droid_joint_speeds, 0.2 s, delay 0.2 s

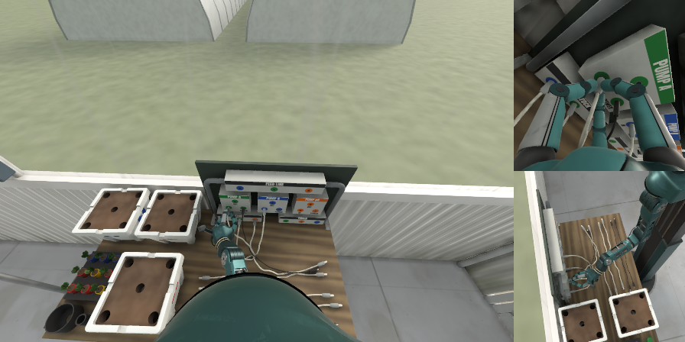R joints -14 -9 93 34 -29 35, 531 86 943, 96 -14 -23, -1 -87 48, 8, tips 0 -12 151, 10 6 151, -12 7 152. Torso joints 801. Base. Camera 106 -8 1694, 67 -7 -74, -10 -100 0

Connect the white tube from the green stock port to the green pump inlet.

[0.06, 0.08, -0.07, 0.07, -0.04, -0.09, 0.66, 0.000, 0.015, -0.020, -0.010, -0.010, -0.030, 0.010, -0.010, -0.030, 0.000, 0.000, 0.000, 0.00]
